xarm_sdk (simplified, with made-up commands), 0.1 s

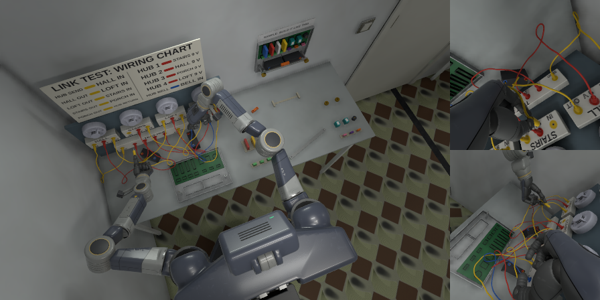R 624 3 337, -5 -17 -98, -1 99 -17, 13, tips 17 27 106, 17 67 108, 6 43 74, -10 40 66, -21 39 60. L 634 342 225, 100 1 1, -1 1 100, 0, tips 15 -39 124, 17 -56 126, 6 -45 64, -10 -42 57, -22 -41 52. Base. Camera 61 72 1474, 34 -10 -93, -36 -93 -3
right.set_servo_cartesian([624.5, 2.6, 337.3, -170.1, -2.7, -180.0])
right.set_gripper_position(116)
right.move_thumb(17.5, 27.1, 106.4)
right.move_index(17.3, 67.1, 107.8)
right.move_middle(6.5, 43.2, 74.1)
right.move_ring(-9.8, 40.3, 65.9)
right.move_little(-21.0, 39.2, 59.5)
left.set_servo_cartesian([634.1, 342.1, 225.2, 89.5, 0.4, 90.4])
left.set_gripper_position(0)
left.move_thumb(15.5, -38.6, 124.5)
left.move_index(17.3, -55.6, 126.3)
left.move_middle(6.4, -44.5, 63.7)
left.move_ring(-10.4, -42.0, 56.8)
left.move_little(-21.5, -41.0, 51.8)
base.move(0.0, 0.0, 0.0)

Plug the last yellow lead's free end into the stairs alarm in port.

right.set_servo_cartesian([624.9, 2.3, 337.6, -170.2, -2.7, -179.9])
right.set_gripper_position(117)
right.move_thumb(17.5, 26.6, 106.5)
right.move_index(17.5, 67.2, 108.1)
right.move_middle(6.5, 43.3, 74.2)
right.move_ring(-9.8, 40.3, 65.6)
right.move_little(-21.5, 39.1, 58.9)
left.set_servo_cartesian([665.4, 344.7, 219.7, 89.7, 0.1, 90.5])
left.move_thumb(16.1, -47.3, 121.8)
left.move_index(18.3, -46.2, 123.2)
left.move_middle(6.4, -44.5, 63.6)
left.move_ring(-10.1, -41.9, 56.8)
left.move_little(-20.6, -40.1, 52.5)
base.move(0.1, 0.0, 0.0)
